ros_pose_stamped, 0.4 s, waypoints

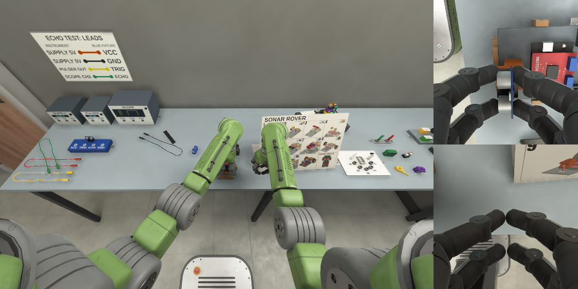R 513 -209 901, 0 0 -100, 0 -100 0, 0, tips 19 -8 146, 18 8 147, -18 9 147, -18 -8 147. L 526 -47 904, -1 1 -100, 100 -6 -1, 8, tips 18 11 147, 18 -13 147, -18 -12 147, -18 13 146. Base. Head 0 52. Camera 107 -1 1605, 62 0 -79, 0 -100 0
right_pose: {position: {x: 0.5125, y: -0.2090, z: 0.9014}, orientation: {x: 1.000, y: 0.001, z: 0.000, w: 0.000}}
right_gripper: {position: 0.0000}
right_thumb: {thumb_x: 0.0187, thumb_y: -0.0076, thumb_z: 0.1462}
right_index: {index_x: 0.0184, index_y: 0.0082, index_z: 0.1468}
right_middle: {middle_x: -0.0184, middle_y: 0.0086, middle_z: 0.1467}
right_ring: {ring_x: -0.0184, ring_y: -0.0083, ring_z: 0.1465}
left_pose: {position: {x: 0.5262, y: -0.0475, z: 0.9037}, orientation: {x: -0.727, y: -0.686, z: 0.002, w: 0.007}}
left_gripper: {position: 0.0079}
left_thumb: {thumb_x: 0.0180, thumb_y: 0.0107, thumb_z: 0.1467}
left_index: {index_x: 0.0184, index_y: -0.0133, index_z: 0.1467}
left_middle: {middle_x: -0.0184, middle_y: -0.0116, middle_z: 0.1466}
left_ring: {ring_x: -0.0184, ring_y: 0.0126, ring_z: 0.1459}
base: {forward: 0.0000, left: 0.0000, turn_left: 0.000}
head: {pan: 0.000, tilt: 0.902}

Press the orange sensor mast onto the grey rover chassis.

right_pose: {position: {x: 0.5130, y: -0.2092, z: 0.9012}, orientation: {x: 1.000, y: 0.001, z: -0.001, w: 0.000}}
right_thumb: {thumb_x: 0.0186, thumb_y: -0.0076, thumb_z: 0.1462}
right_middle: {middle_x: -0.0184, middle_y: 0.0083, middle_z: 0.1466}
right_ring: {ring_x: -0.0184, ring_y: -0.0090, ring_z: 0.1465}
left_pose: {position: {x: 0.5241, y: -0.0461, z: 0.8903}, orientation: {x: -0.727, y: -0.686, z: 0.002, w: 0.009}}
left_gripper: {position: 0.0000}
left_thumb: {thumb_x: 0.0180, thumb_y: -0.0216, thumb_z: 0.1255}
left_index: {index_x: 0.0184, index_y: 0.0319, index_z: 0.1135}
left_middle: {middle_x: -0.0184, middle_y: 0.0307, middle_z: 0.1153}
left_ring: {ring_x: -0.0184, ring_y: -0.0286, ring_z: 0.1177}
